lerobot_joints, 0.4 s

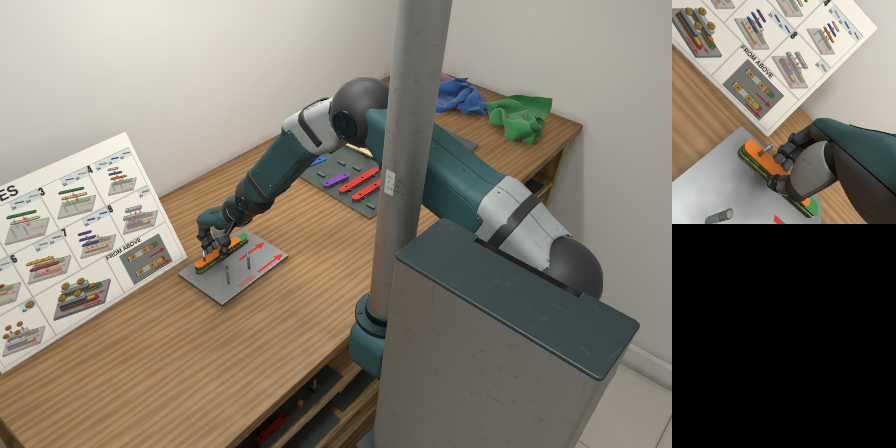R joints -93 62 81 -3 -1, 8 675 37, 1 3 -100, -6 100 3, 14, tips 15 32 124, 24 61 125, 6 61 126. Torso joints 719. Base. Camera -548 -150 924, 58 50 -64, 67 -74 3
{"j1.pos": -93.2, "j2.pos": 62.4, "j3.pos": 81.5, "j4.pos": -2.5, "j5.pos": -0.6, "grip.pos": 15, "thumb_x.pos": 15.0, "thumb_y.pos": 31.8, "thumb_z.pos": 124.1, "index_x.pos": 23.8, "index_y.pos": 61.4, "index_z.pos": 125.4, "middle_x.pos": 6.2, "middle_y.pos": 61.2, "middle_z.pos": 125.5, "t1.pos": 719.2, "forward.pos": 0.0, "left.pos": 0.0, "turn_left.pos": 0.0}

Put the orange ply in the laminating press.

{"j1.pos": -93.2, "j2.pos": 62.4, "j3.pos": 81.5, "j4.pos": -2.6, "j5.pos": -0.6, "grip.pos": 15, "thumb_x.pos": 15.0, "thumb_y.pos": 30.2, "thumb_z.pos": 124.1, "index_x.pos": 23.7, "index_y.pos": 61.9, "index_z.pos": 125.3, "middle_x.pos": 6.2, "middle_y.pos": 61.7, "middle_z.pos": 125.6, "t1.pos": 719.2, "forward.pos": 0.0, "left.pos": 0.0, "turn_left.pos": 0.0}
